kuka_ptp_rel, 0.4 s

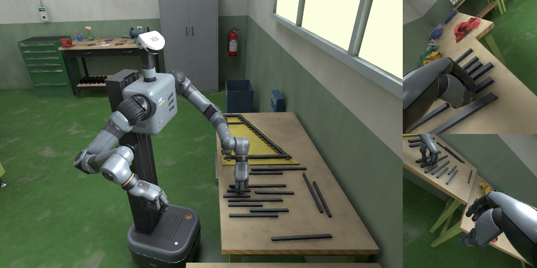R joints -37 35 54 133 79 -82 -21, 300 -518 177, 5 1 -100, 98 18 5, 41, tips 17 18 124, 26 76 125, 6 76 125, -13 41 66. L joints 48 12 -58 79 54 -53 -12, 549 -161 17, 2 -6 -100, -29 96 -6, 6, tips 16 -36 123, 25 -58 125, 6 -58 124, -13 -40 64. Torso joints 707. Base. Camera 712 -1133 909, -29 81 -51, 95 31 -4

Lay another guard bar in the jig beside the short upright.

R: PTP_REL {A1 -0.10, A2 -0.14, A3 0.12, A4 0.17, A5 0.05, A6 -0.02, A7 -0.03}
R: GRIP(41.5)
L: PTP_REL {A1 0.25, A2 0.57, A3 0.43, A4 1.57, A5 -0.12, A6 -1.07, A7 0.87}
L: GRIP(0.0)
L: SET_thumb({thumb_x 1.0, thumb_y -4.5, thumb_z -3.3})
L: SET_index({index_x -0.5, index_y 2.9, index_z -2.4})
L: SET_middle({middle_x 0.0, middle_y 2.1, middle_z -1.3})
L: SET_ring({ring_x -0.1, ring_y -0.1, ring_z -2.8})
